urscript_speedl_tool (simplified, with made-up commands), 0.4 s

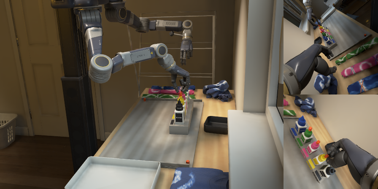R 164 475 1468, 0 100 0, 95 0 30, 13, tips 15 33 124, 24 61 125, 7 61 125, -10 40 66, -21 39 59. L 244 447 1944, 1 100 0, 23 0 97, 37, tips 15 -21 124, 24 -73 125, 6 -73 125, -10 -40 66, -21 -39 59. Base. Camera 674, -2 32 95, 100 5 0

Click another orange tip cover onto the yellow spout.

right: speedl(in_tool([-0.001, -0.001, 0.007, 0.00, 0.00, 0.00]), a=5)
right: rq_move(249)
right: set_thumb([0.000, 0.008, 0.000])
right: set_index([0.000, -0.017, 0.001])
right: set_middle([0.000, -0.013, 0.000])
right: set_ring([0.000, 0.000, 0.000])
right: set_little([0.000, 0.000, 0.000])
left: speedl(in_tool([0.000, 0.000, 0.000, 0.00, 0.00, 0.00]), a=5)
left: rq_move(156)
left: set_thumb([0.000, 0.000, 0.000])
left: set_index([0.000, 0.000, 0.000])
left: set_middle([0.000, 0.000, 0.000])
left: set_ring([0.000, 0.000, 0.000])
left: set_little([0.000, 0.000, 0.000])
set_base([0.000, 0.000, 0.000])
